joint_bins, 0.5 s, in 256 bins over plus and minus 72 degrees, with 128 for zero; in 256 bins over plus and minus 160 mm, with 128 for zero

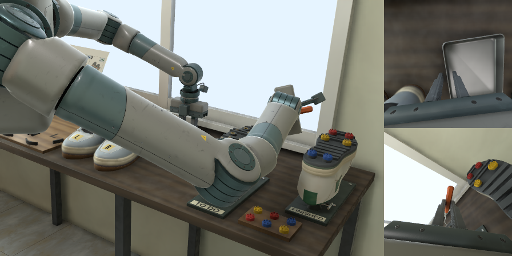R joints 58 11 -62 76 -117 28 -119, 793 172 243, 50 81 -31, 14 -42 -90, 16. L joints 69 65 -94 93 -101 68 -101, 554 485 24, 0 0 -100, 75 -66 0, 30. Torso joints 762. Base. Camera 198 -1018 637, 23 91 -33, 97 -22 6

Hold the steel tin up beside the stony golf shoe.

128 128 128 128 128 128 128 0 128 128 128 128 128 128 128 0 128 128 128 128
